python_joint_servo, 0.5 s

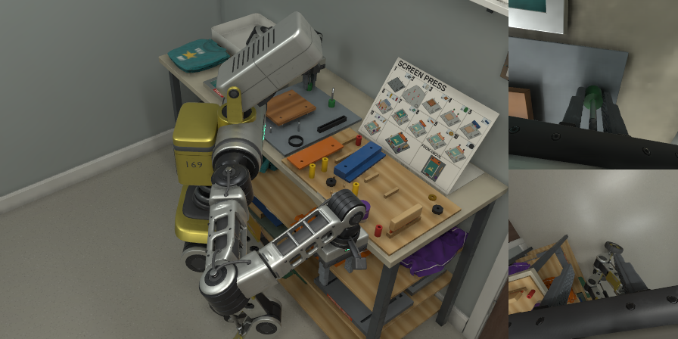R joints 98 90 -74 121 -77 111 90, 299 -389 1056, 0 0 -100, -83 -56 0, 60. L joints 57 89 -83 48 -72 70 -101, 254 723 837, 0 0 -100, 84 55 0, 25. Torso joints 396. Base. Camera 176 -1167 2051, -6 75 -66, 100 7 -1
right.servo_j([1.716, 1.578, -1.286, 2.119, -1.336, 1.938, 1.564])
right.gripper.move(0.060)
left.servo_j([0.990, 1.553, -1.456, 0.840, -1.256, 1.226, -1.760])
left.gripper.move(0.025)
torso.move(0.396)
base.move(0.000, 0.000, 0.000)

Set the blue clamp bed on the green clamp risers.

left.servo_j([0.986, 1.551, -1.458, 0.838, -1.253, 1.222, -1.762])
left.gripper.move(0.040)
